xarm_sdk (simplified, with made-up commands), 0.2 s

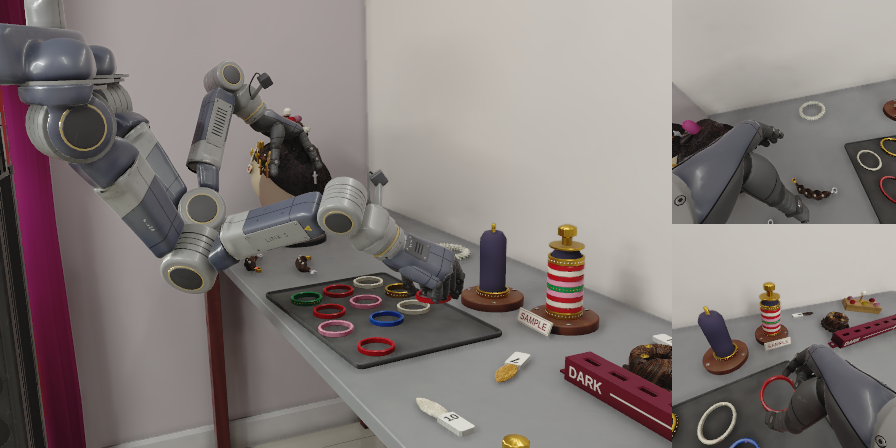R 622 -243 835, 29 48 -83, 86 -51 0, 37, tips 15 8 125, 15 78 125, 6 44 69, -10 41 61, -22 40 55. L 474 221 982, 16 -30 -94, -88 -48 0, 96, tips 15 12 123, 21 -106 124, 4 -106 125, -13 -107 122, -28 -104 102. Base. Camera 228 -1309 1209, 21 95 -22, 98 -22 -3
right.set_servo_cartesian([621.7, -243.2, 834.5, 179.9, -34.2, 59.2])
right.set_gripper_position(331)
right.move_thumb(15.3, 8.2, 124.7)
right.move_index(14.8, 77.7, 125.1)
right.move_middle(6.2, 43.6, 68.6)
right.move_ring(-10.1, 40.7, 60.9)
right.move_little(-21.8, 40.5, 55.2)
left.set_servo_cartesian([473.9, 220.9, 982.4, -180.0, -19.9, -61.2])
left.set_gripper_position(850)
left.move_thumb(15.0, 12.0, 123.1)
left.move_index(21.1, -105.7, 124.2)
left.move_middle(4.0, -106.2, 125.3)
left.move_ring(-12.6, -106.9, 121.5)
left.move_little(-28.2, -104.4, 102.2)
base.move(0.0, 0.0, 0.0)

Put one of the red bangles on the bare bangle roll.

right.set_servo_cartesian([654.3, -220.3, 867.6, 180.0, -34.2, 60.2])
right.set_gripper_position(200)
right.move_thumb(15.4, 13.2, 124.7)
right.move_index(15.1, 73.6, 124.7)
right.move_middle(6.2, 43.6, 68.5)
right.move_ring(-10.2, 40.7, 60.6)
right.move_little(-21.5, 40.5, 55.2)
left.set_servo_cartesian([474.0, 221.0, 982.1, -180.0, -19.9, -61.2])
base.move(0.0, -0.2, 0.0)
